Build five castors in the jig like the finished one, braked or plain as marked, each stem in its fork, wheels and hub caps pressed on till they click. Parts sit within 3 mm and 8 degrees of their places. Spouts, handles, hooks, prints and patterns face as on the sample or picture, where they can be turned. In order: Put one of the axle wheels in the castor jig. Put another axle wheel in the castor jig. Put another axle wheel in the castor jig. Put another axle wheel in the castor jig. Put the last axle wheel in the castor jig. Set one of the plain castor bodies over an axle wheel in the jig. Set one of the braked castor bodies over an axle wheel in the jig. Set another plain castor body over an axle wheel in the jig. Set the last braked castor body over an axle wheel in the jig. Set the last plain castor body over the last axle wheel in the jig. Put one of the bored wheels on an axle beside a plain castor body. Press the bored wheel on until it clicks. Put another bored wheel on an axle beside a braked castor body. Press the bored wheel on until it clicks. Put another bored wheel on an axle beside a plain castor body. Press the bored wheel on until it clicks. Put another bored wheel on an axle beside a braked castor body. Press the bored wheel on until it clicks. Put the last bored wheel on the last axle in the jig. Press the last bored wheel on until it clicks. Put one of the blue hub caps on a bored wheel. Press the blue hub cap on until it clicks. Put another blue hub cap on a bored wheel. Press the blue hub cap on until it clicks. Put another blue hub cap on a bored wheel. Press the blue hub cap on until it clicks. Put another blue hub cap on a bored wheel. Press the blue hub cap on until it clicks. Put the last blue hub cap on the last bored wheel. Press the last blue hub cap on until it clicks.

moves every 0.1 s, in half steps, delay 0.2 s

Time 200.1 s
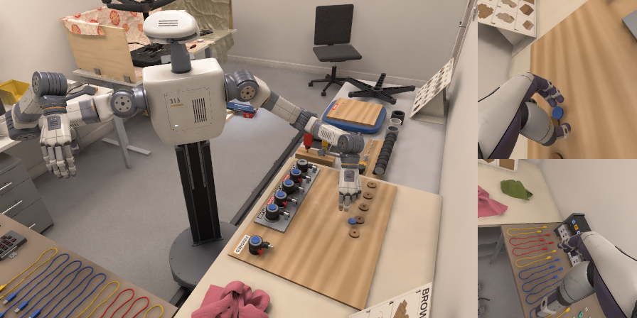C535 R371634447500600500525500403096t515488623i521606624m504606625r487607622l472604602e304632503 L583719480507600502521497598036t515479624i524428626m506428625r490460566l478461560e557684579

L512506480
L503502492
hold
L500500500
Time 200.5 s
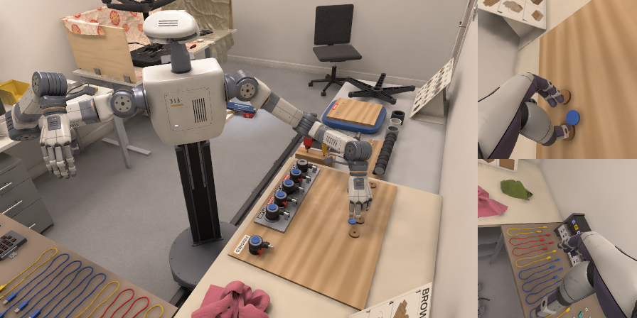C535 R371634447500600500525500403096t515488623i521606624m504606625r487607622l472604602e304632503 L588720473508600503516496599036t515479624i524428626m506428625r490460566l478461560e559684569

hold
L500506500
L503518501
L503534501
L505546502498498501500
L503546501
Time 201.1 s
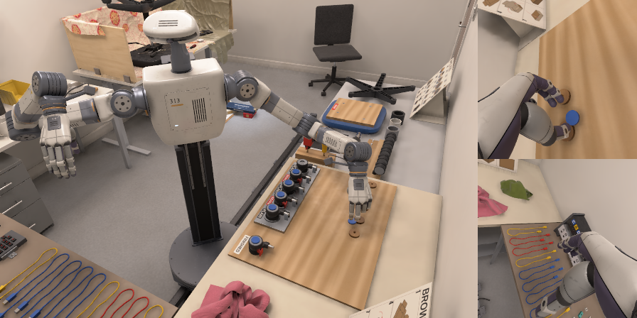C535 R370634447500600500525500403096t515488623i521606624m504606625r487607622l472604602e304632503 L588721473508600502516497599036t515479624i524428626m506428625r490460566l478461560e559685569

L503538501
L502524499499500498500t500490500i500506500m500510500
L500514500
Lt500496500i500506500m500505500
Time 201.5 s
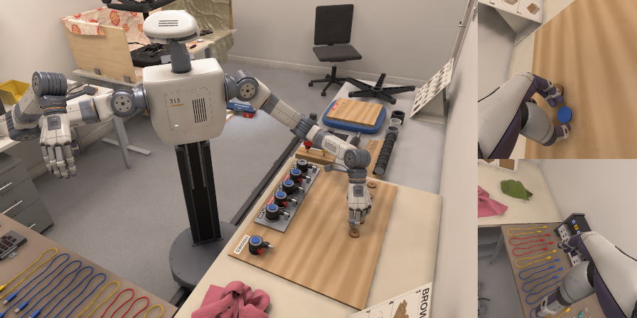C535 R371634447500600500525500403096t515488623i521606624m504606625r487607622l472604602e304632503 L589730473508600501515497599036t515479624i524428626m506428625r490460566l478461560e557687569

Li500502499
L501502502t501495499i500503499m500503499r500500499l501500499
Lt501489497i499504499m500505498r500500497l501500497
Lt501491498m500504498
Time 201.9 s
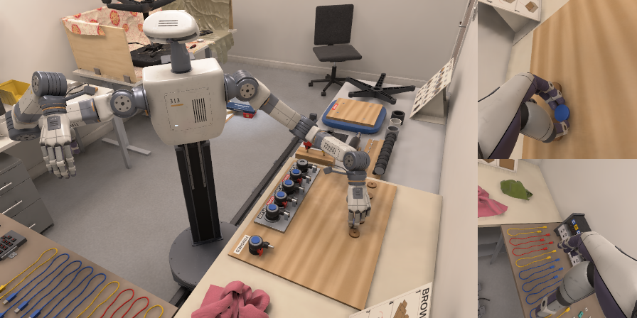C535 R370634447500600500525500403096t515488623i521606624m504606625r487607622l472604602e304632503 L589731473509600501515498599025t515474625i524433626m506434626r490460566l478461560e556688569

L500498500r500500497
L497482499r500500497l500500498
L497460499501502502500l500500498
L494432502501504502500r500500497l500499498
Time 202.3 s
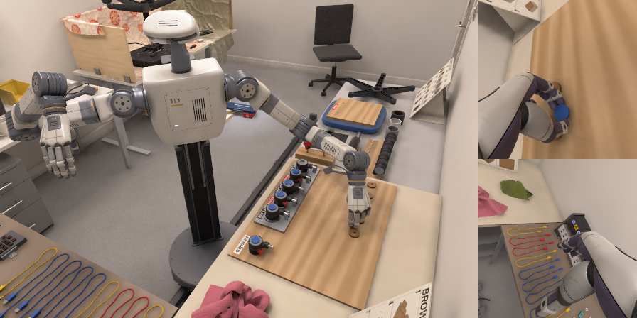C535 R370634447500600500525500403096t515488623i521606624m504606625r487607622l472604602e304632503 L589731473509600501515497599024t515472624i524433626m506434625r490460563l479461557e556688569

L489416511501504502500r500500497l501499498
L477430541499506503500
L467454575500506504500r500499498l500499498e488494569
L458480602500506504500
